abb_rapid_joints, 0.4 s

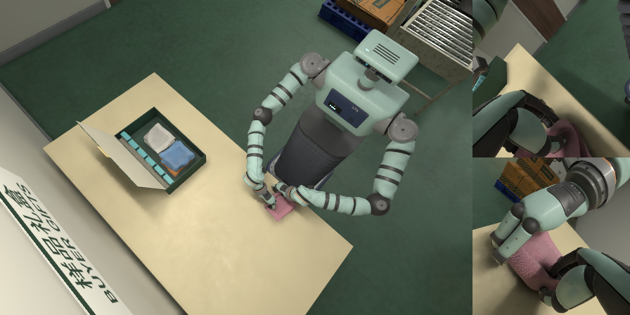R joints 67 19 -50 53 111 -73 -40, 563 22 21, 0 7 -100, 0 100 7, 11, tips 14 31 101, 18 55 104, 3 55 104. L joints 67 38 -68 86 106 -64 -19, 483 31 20, 0 7 -100, 0 100 7, 20, tips 13 -24 103, 18 -55 105, 3 -58 105. Torso joints 238. Base. Camera 963 70 1257, -34 -23 -91, -69 72 7
T_ROB_R: MoveAbsJ [67.3,18.5,-50.4,52.6,111.3,-73.1,-40.1], vmax, fine, tool0;
T_ROB_R: g_MoveTo 11.0;
T_ROB_R: Set_thumb [14.1,31.3,101.4];
T_ROB_R: Set_index [17.7,54.5,104.0];
T_ROB_R: Set_middle [3.3,55.2,103.5];
T_ROB_L: MoveAbsJ [66.8,38.1,-67.5,86.5,105.8,-64.4,-19.4], vmax, fine, tool0;
T_ROB_L: g_MoveTo 19.6;
T_ROB_L: Set_thumb [12.6,-24.4,103.5];
T_ROB_L: Set_index [17.7,-55.4,104.9];
T_ROB_L: Set_middle [3.4,-57.7,104.8];
Set_torso [237.6];
Set_base [0.0,0.0,0.0];

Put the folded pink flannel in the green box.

T_ROB_R: MoveAbsJ [67.5,18.1,-50.4,51.5,111.3,-73.2,-40.7], vmax, fine, tool0;
T_ROB_R: g_MoveTo 0.0;
T_ROB_R: Set_thumb [15.5,49.0,95.0];
T_ROB_R: Set_index [17.2,38.4,99.0];
T_ROB_R: Set_middle [4.2,46.8,102.1];
T_ROB_L: MoveAbsJ [66.7,37.7,-67.5,85.9,105.9,-64.3,-19.8], vmax, fine, tool0;
T_ROB_L: g_MoveTo 0.0;
T_ROB_L: Set_thumb [15.8,-49.2,93.8];
T_ROB_L: Set_index [16.8,-38.7,99.0];
T_ROB_L: Set_middle [3.4,-46.7,101.2];
Set_base [-0.1,0.2,0.0];
